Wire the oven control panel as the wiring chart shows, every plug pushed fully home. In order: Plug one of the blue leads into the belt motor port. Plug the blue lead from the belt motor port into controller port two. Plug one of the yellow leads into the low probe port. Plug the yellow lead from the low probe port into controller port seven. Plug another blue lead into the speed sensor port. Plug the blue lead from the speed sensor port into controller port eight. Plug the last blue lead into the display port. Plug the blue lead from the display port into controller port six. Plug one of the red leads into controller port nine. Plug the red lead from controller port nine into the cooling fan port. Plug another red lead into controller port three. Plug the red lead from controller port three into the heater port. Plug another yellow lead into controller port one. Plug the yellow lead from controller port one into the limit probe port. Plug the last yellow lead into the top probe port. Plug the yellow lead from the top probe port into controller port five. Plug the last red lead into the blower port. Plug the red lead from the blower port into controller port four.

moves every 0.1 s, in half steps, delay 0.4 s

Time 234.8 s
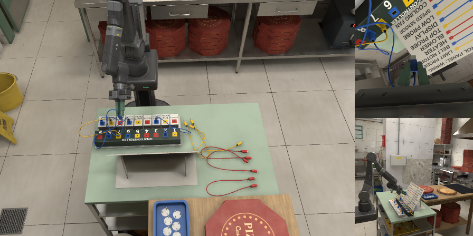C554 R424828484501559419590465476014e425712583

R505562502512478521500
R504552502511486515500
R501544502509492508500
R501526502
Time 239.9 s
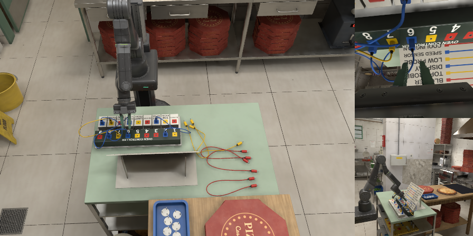C554 R428849482503575434600500505025e430719560

R499500503
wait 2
R502486520503496489500
R505472541506490478500
R507458553506488474500
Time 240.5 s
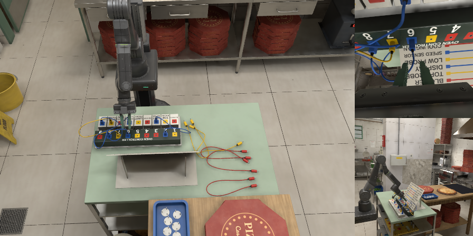C554 R428849482503575434600500504025e430719560

R512446553504488475500
R516432553501486477500
R521418550497484479500
R529408543496480481500
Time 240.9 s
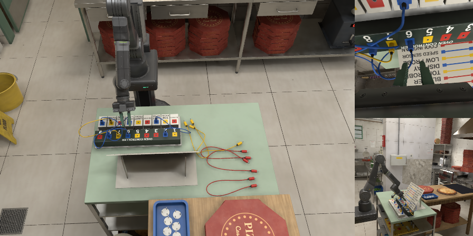C554 R428847486511576436599492507025e429717565

R531410535496480484500
R521442520497486490500
hold
hold
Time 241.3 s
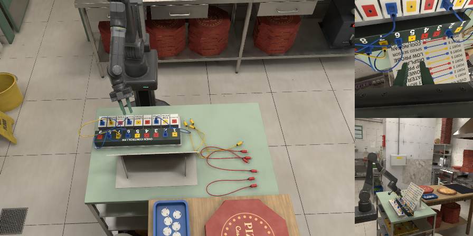C554 R432833497530573438595475517025e427712584

R501500497
hold
R501496502
R502480499496504498500
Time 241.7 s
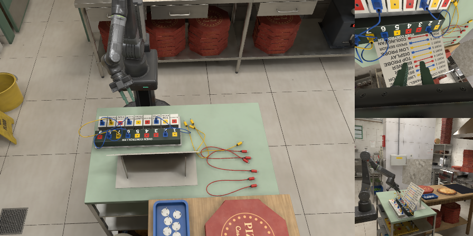C554 R436820502542569440591469527025e429710598

R502458496493508492500
R506440494494512485500
R512428489496518477500
R521414477500522468500
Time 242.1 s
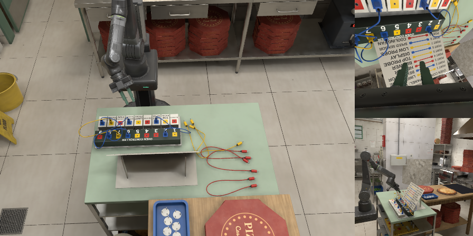C554 R436820501542569440591468527025e429710598

R532406463502522460500
R546412444510518453500
R558426428518514451500
R567446419527512450500
